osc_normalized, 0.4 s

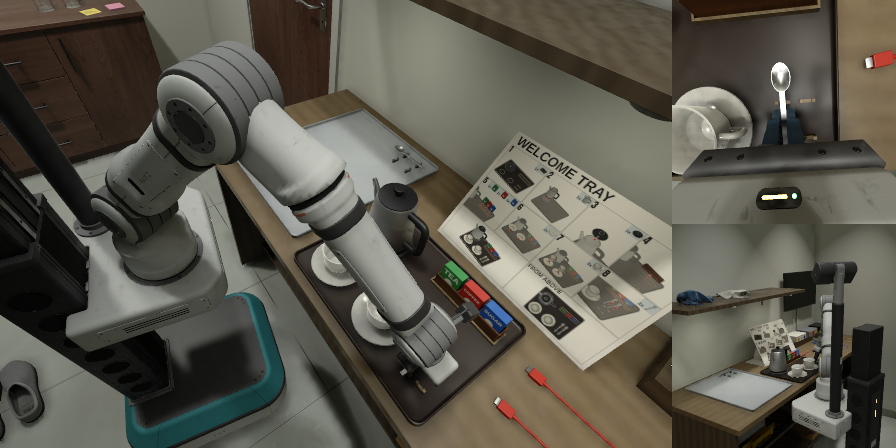R 481 -417 36, 33 7 -94, 19 -98 0, 8. Base. Camera 200 -547 682, 30 58 -76, 91 -40 6

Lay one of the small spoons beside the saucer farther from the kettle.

[-0.006, 0.002, -0.023, 0.000, 0.000, -0.007, 1.00, 0.000, 0.000, 0.000]
